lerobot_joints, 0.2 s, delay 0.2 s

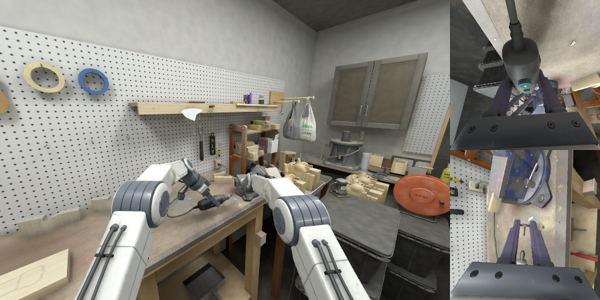R joints -12 54 53 7 21 -113, 1029 -21 79, 76 20 -62, -51 -40 -76, 19. L joints 3 47 56 33 57 -68, 930 104 80, 38 -44 -81, 77 63 2, 43. Torso joints 615. Camera 254 7 506, 97 7 -25, 7 -100 0
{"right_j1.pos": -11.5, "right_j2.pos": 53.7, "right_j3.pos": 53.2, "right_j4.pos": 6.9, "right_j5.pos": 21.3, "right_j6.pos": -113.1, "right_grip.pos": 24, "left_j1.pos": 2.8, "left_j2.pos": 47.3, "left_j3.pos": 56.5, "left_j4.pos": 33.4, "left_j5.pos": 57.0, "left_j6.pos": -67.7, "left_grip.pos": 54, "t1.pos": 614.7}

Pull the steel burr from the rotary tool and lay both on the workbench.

{"right_j1.pos": -10.6, "right_j2.pos": 54.8, "right_j3.pos": 51.2, "right_j4.pos": 8.6, "right_j5.pos": 22.3, "right_j6.pos": -115.2, "right_grip.pos": 0, "left_j1.pos": 3.2, "left_j2.pos": 46.4, "left_j3.pos": 57.9, "left_j4.pos": 33.7, "left_j5.pos": 56.8, "left_j6.pos": -68.5, "left_grip.pos": 42, "t1.pos": 614.9}
